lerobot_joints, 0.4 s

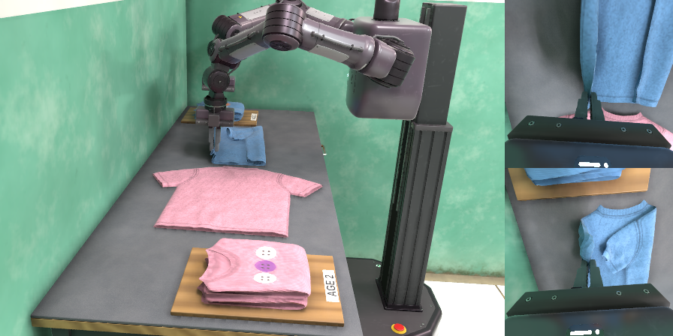R joints 111 25 -117 81 -75 20 52, 564 -154 873, 2 0 -100, -100 -4 -2, 4. L joints 110 19 -122 86 -66 19 67, 541 104 827, 2 0 -100, -100 -3 -2, 5. Torso joints 619. Base. Camera 357 1507 1317, 4 -93 -37, -100 -6 3
{"right_j1.pos": 111.2, "right_j2.pos": 25.2, "right_j3.pos": -116.6, "right_j4.pos": 81.3, "right_j5.pos": -75.0, "right_j6.pos": 20.2, "right_j7.pos": 52.3, "right_grip.pos": 4, "left_j1.pos": 109.9, "left_j2.pos": 19.3, "left_j3.pos": -121.7, "left_j4.pos": 85.5, "left_j5.pos": -65.9, "left_j6.pos": 19.4, "left_j7.pos": 67.2, "left_grip.pos": 4, "t1.pos": 618.7, "forward.pos": 0.0, "left.pos": 0.0, "turn_left.pos": 0.0}

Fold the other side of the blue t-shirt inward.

{"right_j1.pos": 112.3, "right_j2.pos": 31.6, "right_j3.pos": -116.2, "right_j4.pos": 94.6, "right_j5.pos": -72.5, "right_j6.pos": 14.0, "right_j7.pos": 59.3, "right_grip.pos": 6, "left_j1.pos": 110.4, "left_j2.pos": 21.8, "left_j3.pos": -121.0, "left_j4.pos": 92.0, "left_j5.pos": -64.8, "left_j6.pos": 14.0, "left_j7.pos": 71.0, "left_grip.pos": 6, "t1.pos": 619.4, "forward.pos": -0.2, "left.pos": 0.0, "turn_left.pos": 0.0}
